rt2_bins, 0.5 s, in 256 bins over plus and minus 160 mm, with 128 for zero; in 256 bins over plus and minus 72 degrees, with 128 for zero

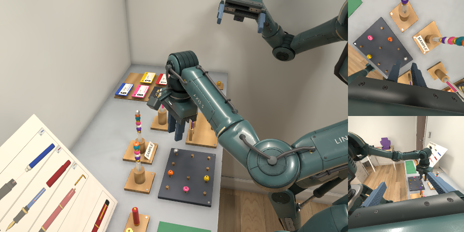R 420 -114 332, -3 96 -27, 99 7 15, 110. L 544 143 96, 7 3 -100, 71 -71 3, 29. Camera 400 700 593, 20 -77 -61, -96 -26 1

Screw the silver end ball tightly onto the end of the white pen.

0 128 128 128 128 128 128 0 127 123 90 125 134 140 189
